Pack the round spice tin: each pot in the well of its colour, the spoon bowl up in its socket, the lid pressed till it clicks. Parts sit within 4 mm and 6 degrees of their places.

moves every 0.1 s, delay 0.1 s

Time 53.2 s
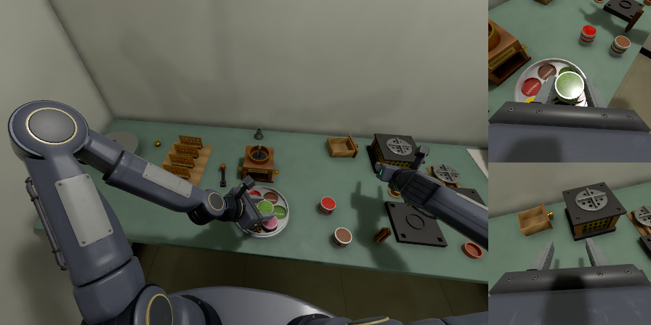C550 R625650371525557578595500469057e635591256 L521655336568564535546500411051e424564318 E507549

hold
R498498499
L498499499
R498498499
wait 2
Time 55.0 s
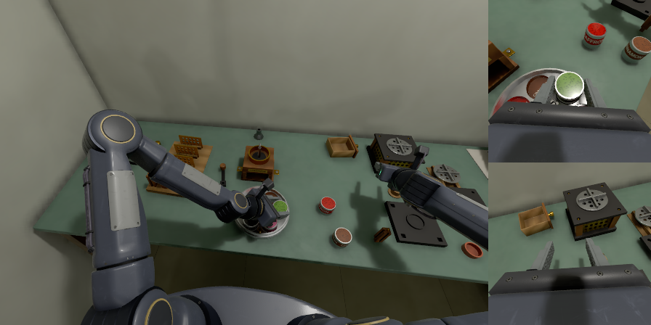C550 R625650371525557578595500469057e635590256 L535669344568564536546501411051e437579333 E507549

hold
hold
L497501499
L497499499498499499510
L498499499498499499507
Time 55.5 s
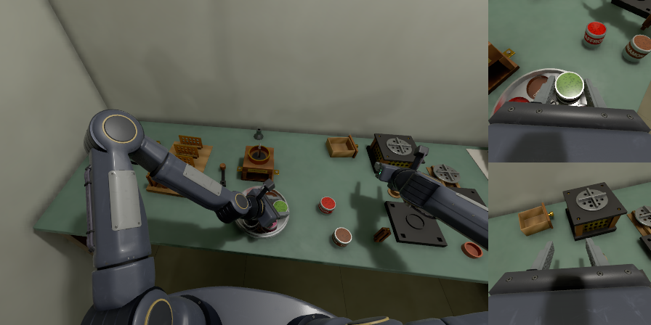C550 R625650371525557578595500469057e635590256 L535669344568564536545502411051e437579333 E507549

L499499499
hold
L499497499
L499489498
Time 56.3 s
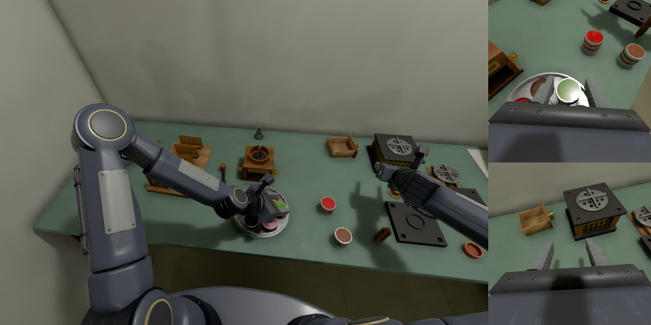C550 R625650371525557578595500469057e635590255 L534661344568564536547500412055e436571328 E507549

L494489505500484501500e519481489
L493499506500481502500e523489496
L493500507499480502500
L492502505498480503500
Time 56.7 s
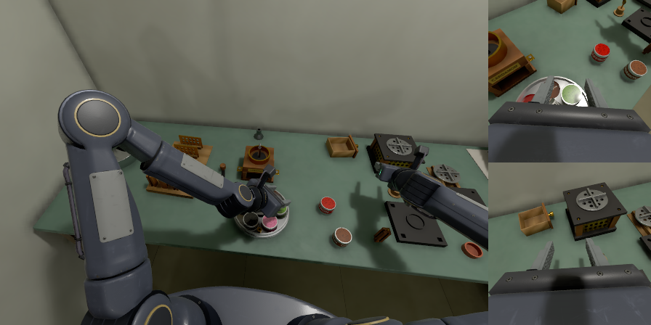C550 R625650371525557578595500469057e635590256 L532654347558565548563501423055e442561322 E507549

L491502505497481504500
L491502505495482505500
L491502505494482506500
L491502505492482506500
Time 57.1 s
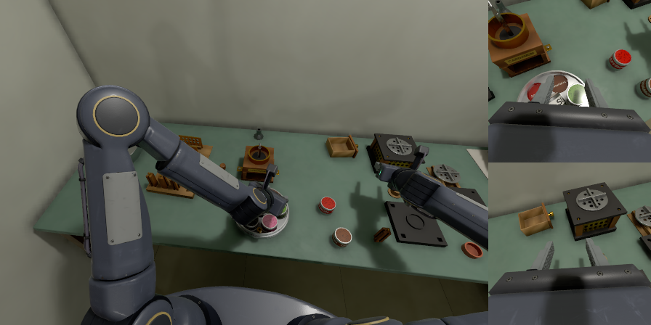C550 R625650371525557578595500469057e635590256 L529656349539571559582502443055e452558320 E507549

L491503504491484506500
L490503503489485506500
L491503501488486506500
L492502501486486506500
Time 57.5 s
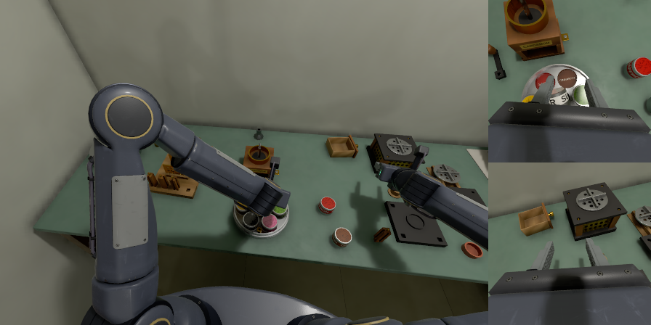C550 R625650371525557578595500469057e635590256 L525657352518581556593504464055e458555318 E507549

L492503500485488505500
L492503500484489504500
L493503499483491504500
L494502499482492503500
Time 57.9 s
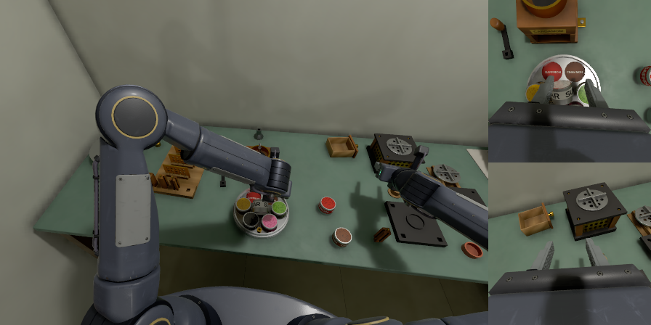C550 R625650371525557578595500469057e635590256 L522658352503592539598505480055e458558320 E507549

L494502499482493502500
L494501499481495501500
L494501498481496501500
L495501498481497500500
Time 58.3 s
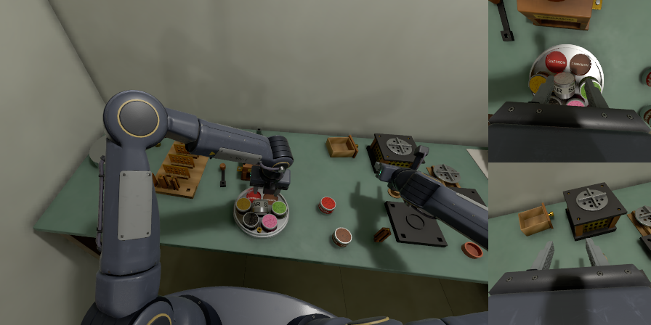C550 R625650371525557578595500469057e635590256 L520659352496599513599505489055e456564325 E507549

L496501498481498498500
L496501499484499498500
L496500499487499498500
L498499499493499499500
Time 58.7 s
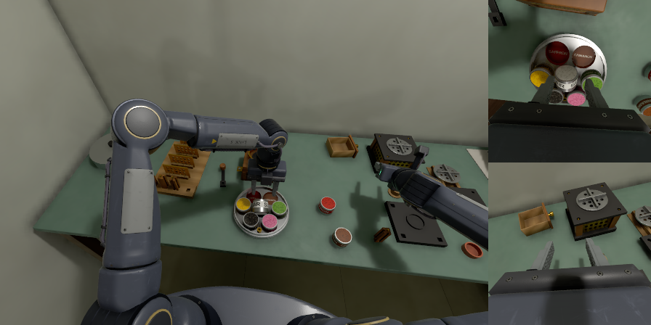C550 R625650371525557578595500469057e635590255 L519660352497599486600501491055e453572331 E507549

hold
hold
hold
L499501500501498504504
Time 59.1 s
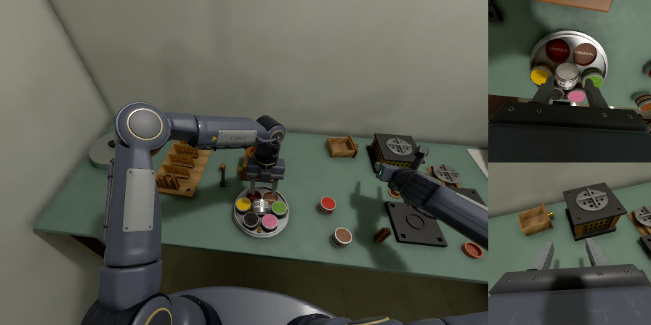C550 R625650371525557578595500469057e635590255 L518660352498598479600500492055e453575332 E507549

L500502500501496509500
L501503501502495513500
L501503501502494515500
L501503501502493516500
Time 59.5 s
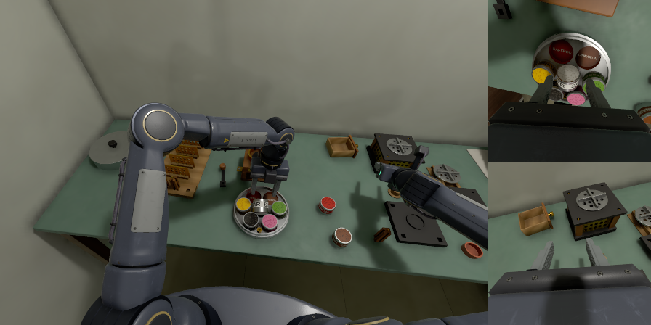C550 R625650371525557578595500469057e635590255 L519661352486597481599514498059e459575332 E507549

L500503501502493516500
L500503500502494515500
L499503500502495513500
L498506499502497509500
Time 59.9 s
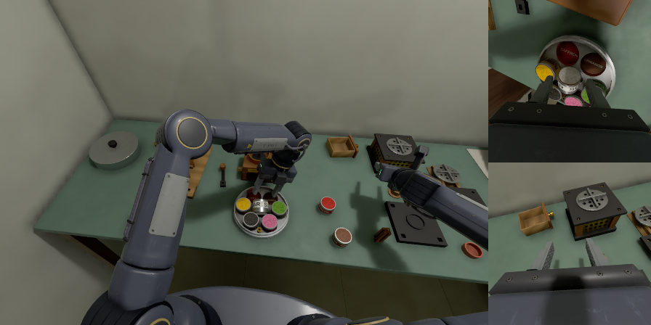C550 R625650371525557578595500469057e634590255 L519662353466592481593536508059e473578332 E507549

L496509498501498504500
L494513497
L493514496500500500500
L493514496
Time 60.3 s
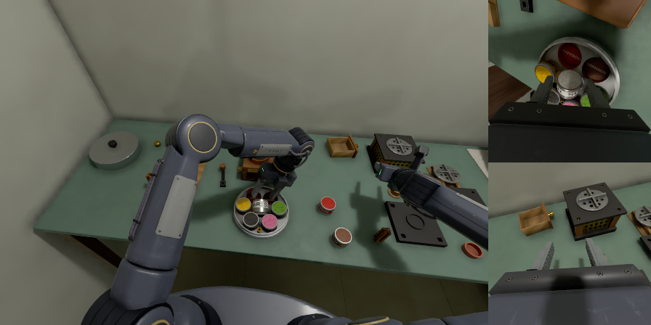C550 R625650371525557578595500469057e634590256 L518667352461590481590541511059e477581332 E507549

L493511496
L495507497
hold
hold
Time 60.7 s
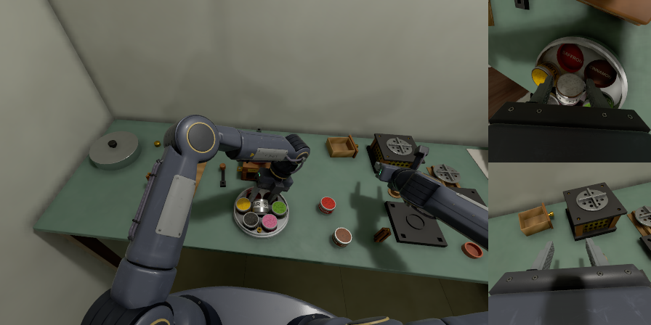C550 R625650371525557578595500469057e634590255 L516671351461590481590542511059e476582333 E507549

L499499500500500500488
hold
L499500499
hold
L499500499
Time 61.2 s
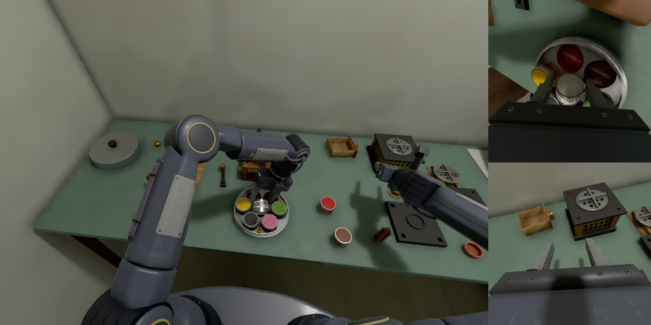C550 R625650371525557578595500469057e634590255 L516671351461590481590542511052e476582333 E507549

hold
L499500499500500500494
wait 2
L500488499
L501476499
L500467498502501500500
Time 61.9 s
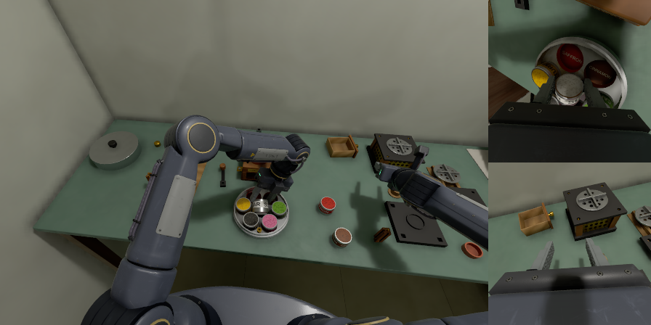C550 R625650371525557578595500469057e634590255 L516670351461590481590542510051e476581333 E507549

L499466497503502502500
L497474498507504504500
L496489498512507506500
L494497499515509507500
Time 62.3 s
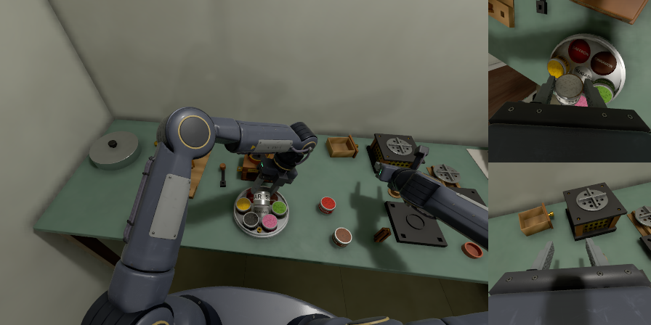C550 R625650371525557578595500469057e635590256 L516657351458590487590543510051e475573329 E507549

L495498498515510506500
L495498498514511503500
L495499498514512501500e499487491
L496499498513512500500
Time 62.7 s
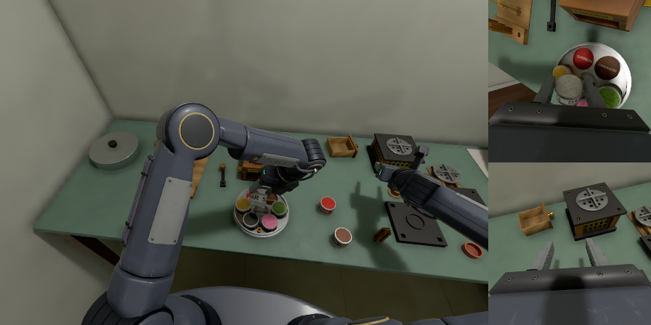C550 R625650371525557578595500469057e634590256 L514657350451586513587548507051e478567324 E507549

L497499497513513498500
L498498498513513497500
L498498498513513496500
L499499497511513494500
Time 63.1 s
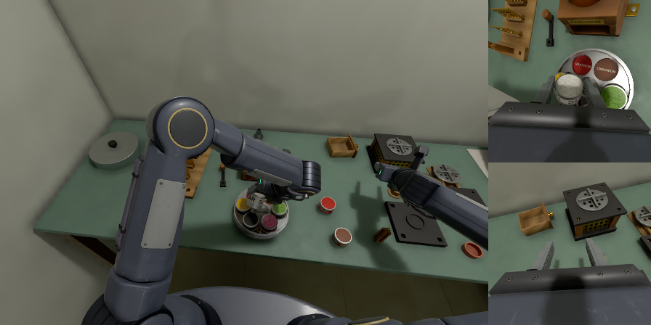C550 R625650371525557578595500469057e634590256 L513657350458582538589546500051e476561319 E507549

L499499497510514493500
L499499497510514492500
L500498497509514491500
L501498497509514491500
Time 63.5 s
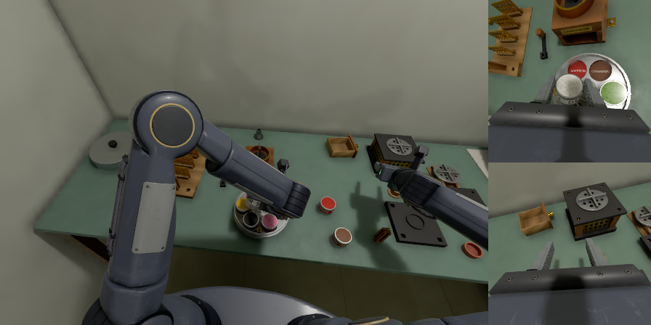C550 R625650371525557578595500469057e635590256 L513656349475578558592538488051e472555315 E507549

L500498497508513490500
L501498496508513489500
L501498496507513489500
L501498496507513489500
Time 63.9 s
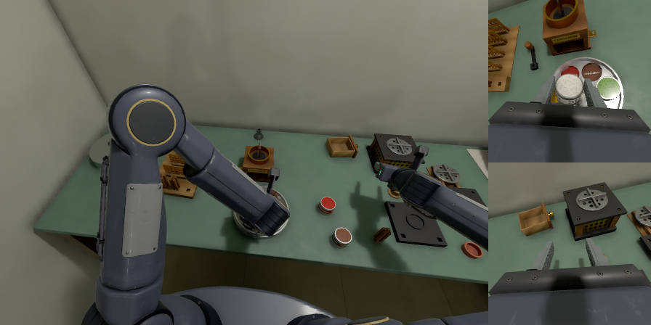C550 R625650371525557578595500469057e635590256 L514656348499572570593526474051e467552313 E507549

L501498495507514489500
L501498495506514488500
L501498495506513487500
L502497495505513487500
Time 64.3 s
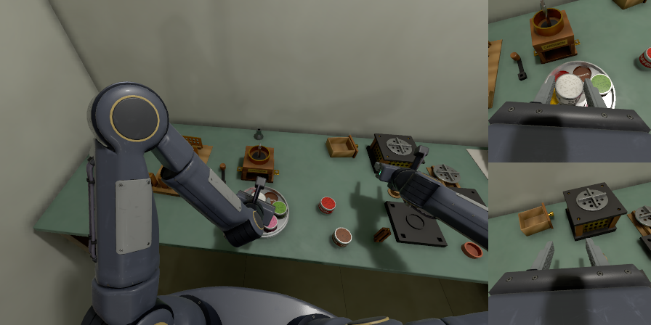C550 R625650371525557578595500469057e635590256 L515655346525563573589514458051e459553315 E507549

L502497494505513488500
L501497495505512489500
L501498495504509491500
L500498497502505495500
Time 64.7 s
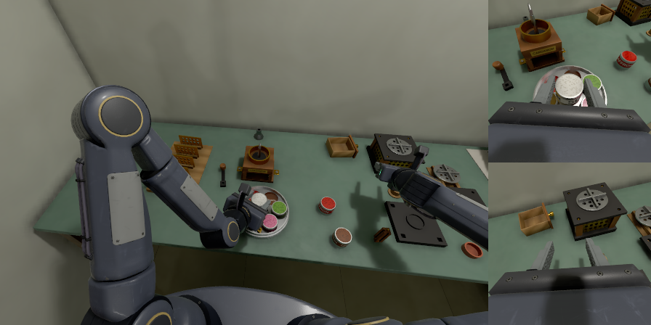C550 R625650371525557578595500469057e635590256 L516655344548552571582503443051e449558321 E507549

hold
hold
hold
L505505506
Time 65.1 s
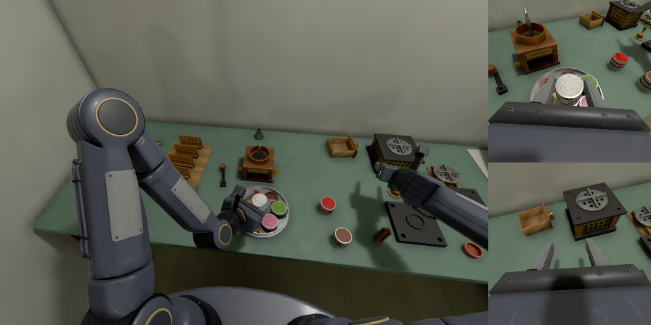C550 R625650371525557578595500469057e635590256 L516654344553549569579500439051e447560322 E507549

L509511511
L506518508
L501521502
L499520499
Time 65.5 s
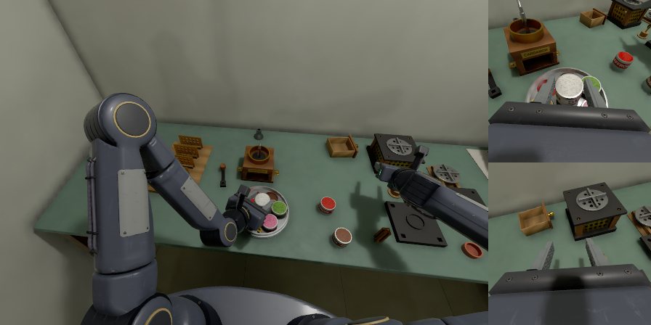C550 R625650371525557578595500469057e635590256 L519660347553549569579500439051e449565326 E507549

L499515499
L499511499
L499510499
hold
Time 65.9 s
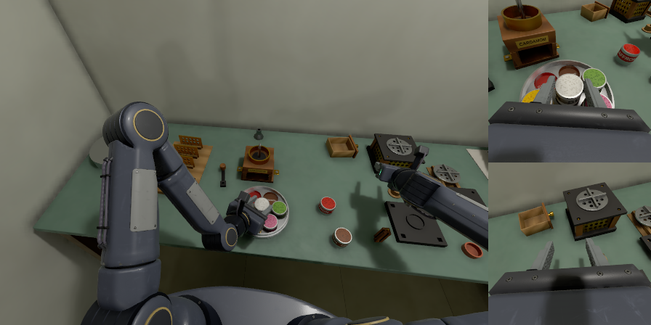C550 R625650371525557578595500469057e635590256 L519666347553548570579500439051e451573332 E507549

L499504500
hold
hold
L500500501
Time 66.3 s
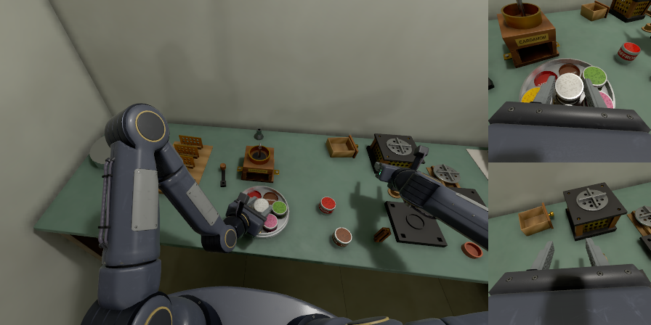C549 R625650372525557578595500469057e635591256 L518667347553548570579500439051e451575333 E507549

L501499501500500500510
L501499501500500500506
hold
hold
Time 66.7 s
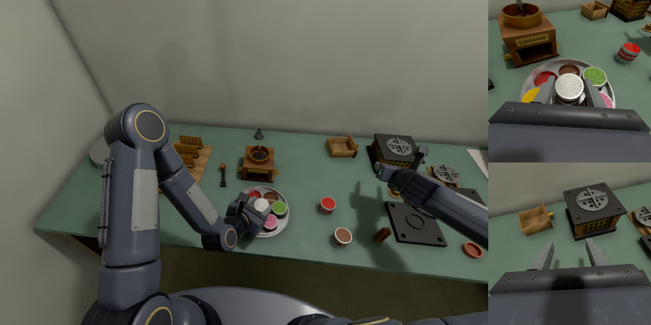C550 R625650371525557578595500469057e635591256 L519667347553549569579500439051e451575332 E507549

hold
L499499499
L498496499
L498483499
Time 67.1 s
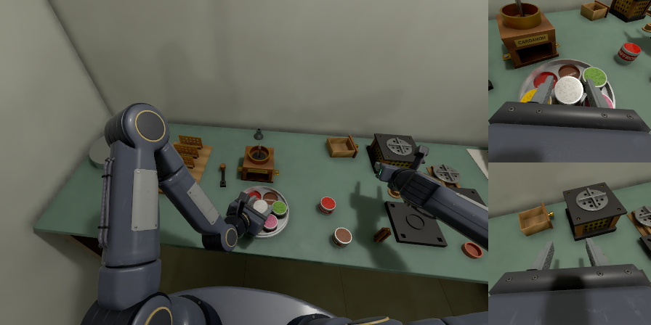C550 R625650371525557578595500469057e635590256 L519667347553548569579500439057e451575332 E507549

L502471498500501500500
L517473490500506501500e504470480
L532484482499511502515e516481486
L542491478499513502500
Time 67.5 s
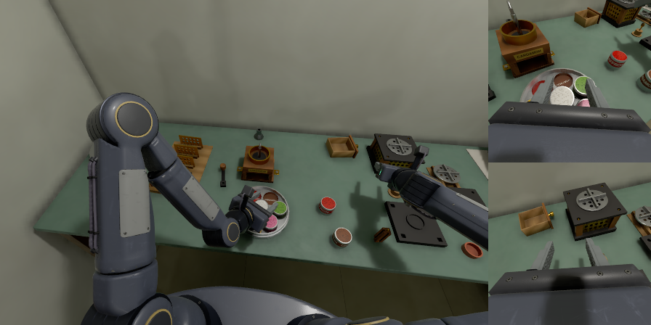C550 R625650371525557578595500469057e635590256 L524658344557549566576501435057e450565326 E507549

L546493476499515502500
L547495474498516502500
L547498474498515502500
L546501474499514501500e529502498
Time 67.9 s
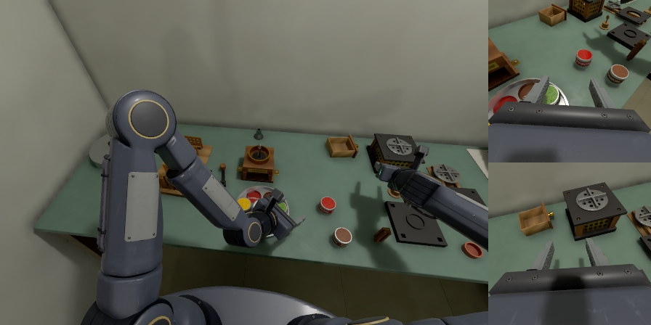C550 R625650371525557578595500469057e635590256 L545655333569553550558501419072e462562323 E507549

L547504474499515501500
L546507474498515502500
L544509475498515502500
L535509479499513502500
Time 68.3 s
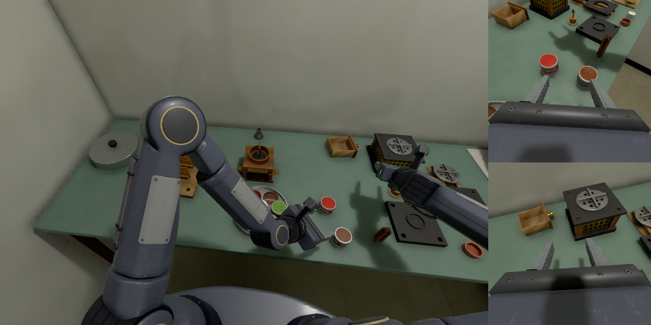C550 R625650371525557578595500469057e634590256 L563658323575556535542501409072e472564323 E507549

L526508484499510501500
L513504491499506500500
L504501496500502500500
hold
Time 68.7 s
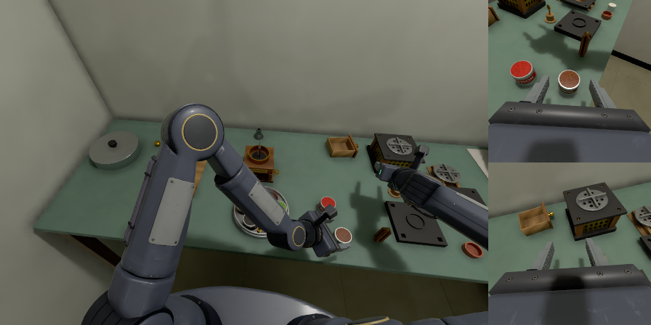C550 R625650371525557578595500469057e634590256 L573661318578557525530500405072e479568324 E507549

hold
L506507502
L512514504
L514517505e516517505
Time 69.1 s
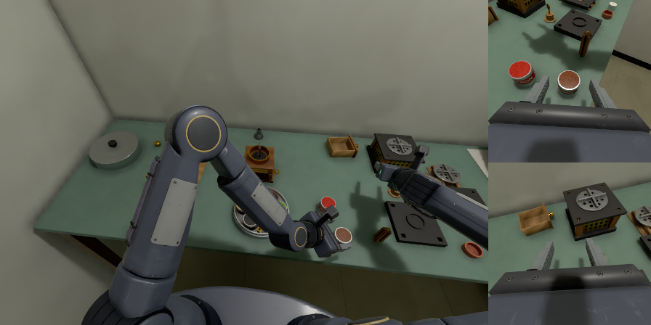C550 R625650371525557578595500469057e634590256 L575663318578557525530500405072e481569324 E507549

L512516504e515516504
L511515503e512515504
L509512502e509514504
L504507501e505508502
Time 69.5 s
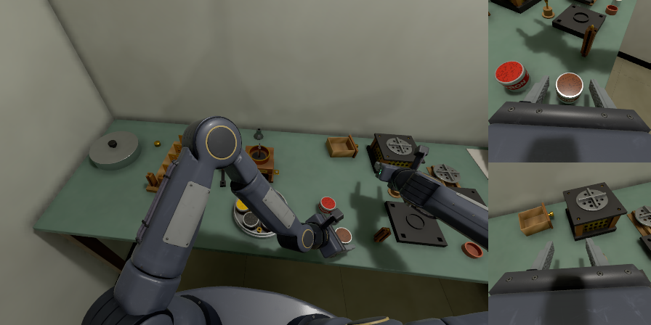C550 R625650371525557578595500469057e634590256 L580670320578557525530500405072e487576326 E507549

Le502503501
hold
L499499499500500500475
hold
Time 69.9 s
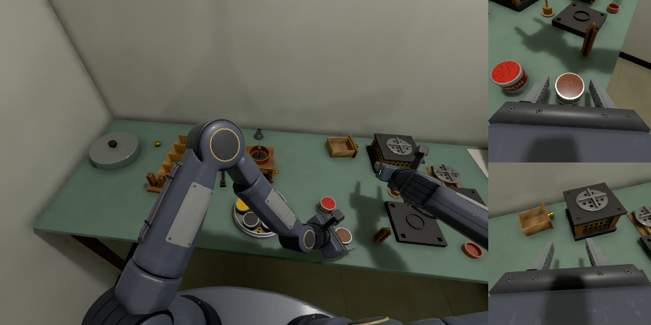C550 R625650371525557578595500469057e634590256 L581671321578557525530500405072e488578327 E507549

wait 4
L499499499500500500494
hold
hold
L499492500
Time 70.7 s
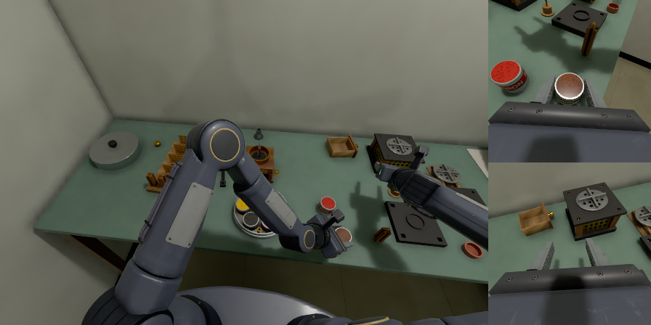C550 R625650371525557578595500469057e634590256 L581671321578558525530500405051e488578326 E507549

L497483500500499499500
L487477504500494499500
L476475509500487500500
L470474512500483500500e491467480
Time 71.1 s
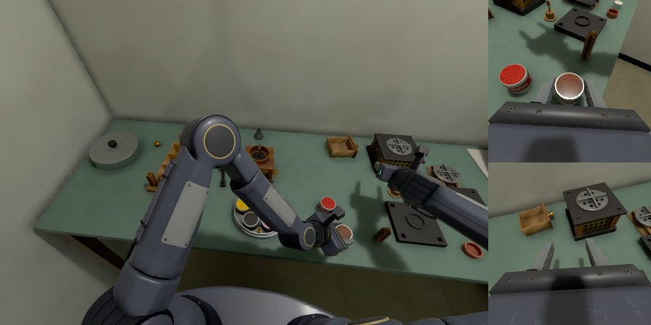C550 R625650371525557578595500469057e634590256 L579666321577557528534500406051e486573325 E507549

L467476513500481500500
L465478514500480500500
L463481514500480500500
L462486514501481500500
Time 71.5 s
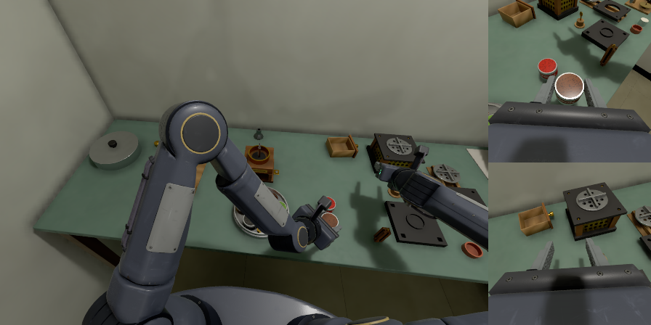C550 R625650371525557578595500469057e634590256 L566656327567557547557500418051e481560317 E507549

L460492514501481500500
L460497515500481501500
L460500514500481501500
L459502514500480500500e499496496
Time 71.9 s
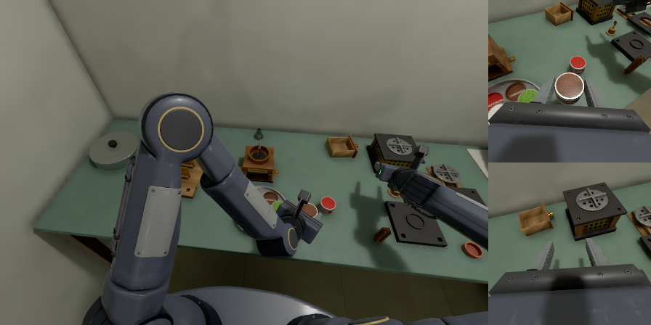C550 R625650371525557578595500469057e634590256 L550652333552557563577500436051e477555313 E507549

L460504513500480500500
L463505512500480500500
L464505511500481500500
L469505509500484500500
